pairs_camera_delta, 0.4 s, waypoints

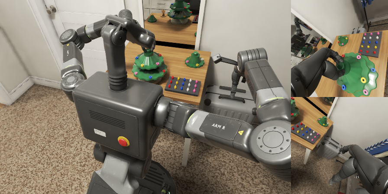R 362 -45 809, 6 71 70, 40 -66 63, 96, tips 15 -12 123, 24 105 124, 6 106 125, -10 40 67, -21 38 60. L 17 -268 1115, 7 70 71, -88 38 -28, 22, tips 15 -27 124, 25 -63 126, 6 -64 126, -10 -43 56, -22 -42 51. Base. Camera 1596, -7 -71 -70

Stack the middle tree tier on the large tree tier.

R: position x=+113 y=-71 z=+59 rotation rx=+16.5 ry=-5.1 rz=+9.4 thumb thumb_x=+0 thumb_y=+0 thumb_z=+0 index index_x=+0 index_y=+0 index_z=+0 middle middle_x=+0 middle_y=+0 middle_z=+0 ring ring_x=-1 ring_y=+0 ring_z=+0 little little_x=+0 little_y=+1 little_z=-1 | L: position x=+1 y=+0 z=+0 grip=-15 thumb thumb_x=+1 thumb_y=-20 thumb_z=-6 index index_x=-2 index_y=+9 index_z=-3 middle middle_x=+0 middle_y=+10 middle_z=-4 ring ring_x=-1 ring_y=+0 ring_z=+0 little little_x=+1 little_y=+1 little_z=+0 | base forward=+0 left=+0 turn_left=+0.0
